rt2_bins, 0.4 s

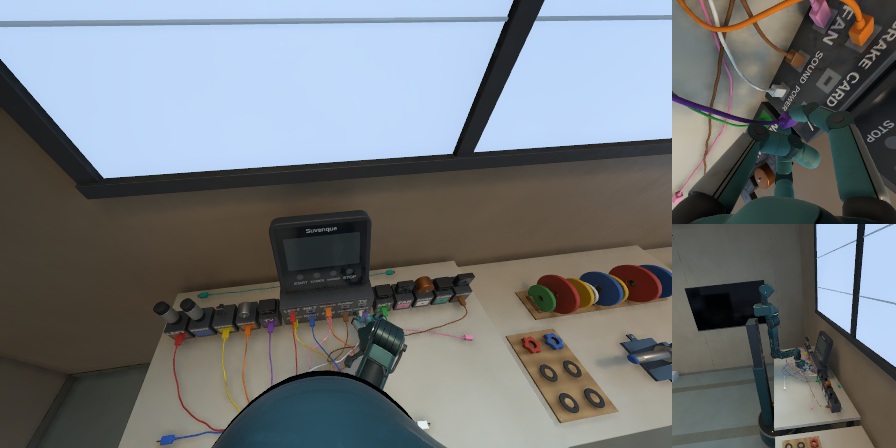R 381 -151 104, 72 -2 -70, 70 -2 72, 25, tips 0 30 106, 14 8 150, -14 8 150. Base. Head -8 45. Camera 111 -12 848, 70 -10 -71, -14 -99 0

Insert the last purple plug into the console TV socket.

0 138 129 124 128 127 132 238 128 128 128 128 128 128 128 128 128 128 128 128 128 128
